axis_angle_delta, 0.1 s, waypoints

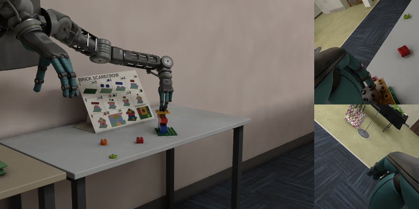R 563 -297 1137, 0 0 -100, 100 0 0, 96, tips 15 -12 123, 21 106 124, 4 106 125, -13 107 122. L 243 745 874, -5 -6 -100, -67 75 -1, 24, tips 15 -25 124, 24 -63 125, 6 -64 125, -10 -43 56. Base. Camera 1295 -1034 1308, -51 84 -20, 85 52 0

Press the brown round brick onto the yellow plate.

right position: 0.0 -0.1 0.0
left position: -0.2 -0.4 -1.2; rotation: 0.94 -0.33 -0.12 0.7; gripper: 0.9; thumb: 0.5 -2.9 -1.0; index: -0.3 1.8 -0.7; middle: 0.0 1.2 -0.5; ring: 0.0 0.1 0.1
base: 0.0 0.0 0.0
